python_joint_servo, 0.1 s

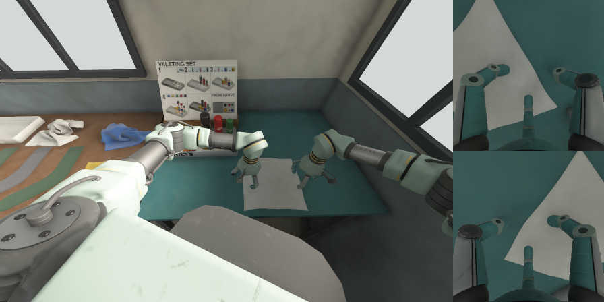R joints 80 27 -106 80 -118 81 100, 549 -160 38, 0 0 -100, -37 93 0, 72, tips 0 -44 147, 38 22 147, -38 22 147. L joints 64 23 -85 99 -149 108 152, 456 75 37, 0 0 -100, -36 93 1, 72, tips 0 44 147, 38 -22 146, -38 -22 147. Torso joints 441. Base. Head 22 50. Camera 99 29 652, 59 24 -77, 38 -93 0
right.servo_j([1.403, 0.468, -1.848, 1.393, -2.067, 1.413, 1.749])
right.gripper.move(0.072)
right.move_thumb(0.000, -0.044, 0.147)
right.move_index(0.038, 0.022, 0.147)
right.move_middle(-0.038, 0.022, 0.147)
left.servo_j([1.115, 0.410, -1.479, 1.729, -2.599, 1.876, 2.644])
left.gripper.move(0.072)
left.move_thumb(0.000, 0.044, 0.147)
left.move_index(0.038, -0.022, 0.146)
left.move_middle(-0.038, -0.022, 0.147)
torso.move(0.441)
base.move(0.000, 0.000, 0.000)
head.move(0.385, 0.871)

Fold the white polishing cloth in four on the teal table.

right.servo_j([1.404, 0.466, -1.848, 1.396, -2.069, 1.415, 1.754])
right.gripper.move(0.071)
right.move_index(0.038, 0.022, 0.146)
left.servo_j([1.114, 0.414, -1.479, 1.729, -2.598, 1.874, 2.642])
